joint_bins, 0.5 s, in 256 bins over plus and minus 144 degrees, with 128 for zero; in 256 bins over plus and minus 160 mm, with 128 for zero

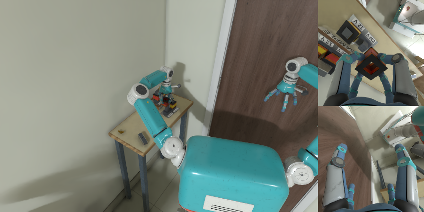R joints 152 65 -117 88 139 -98 -49, 416 -245 307, 0 0 -100, 0 100 0, 126, tips 0 -73 123, 72 0 123, 0 72 123, -72 0 123. L joints 123 75 -114 83 -60 86 -90, 509 393 138, -1 0 -100, -41 -91 0, 43, tips 0 28 123, 27 0 123, 0 -28 123, -28 0 123. Torso joints 318. Base. Camera -582 185 986, 76 18 -63, 22 -97 0

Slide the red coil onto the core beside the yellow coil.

128 128 128 128 128 128 128 255 128 128 128 128 128 128 128 128 128 128 128 128 127 125 128 122 129 129 124 59 128 128 128 128 128 128 128 128 128 128 128 128 128 128 128 128
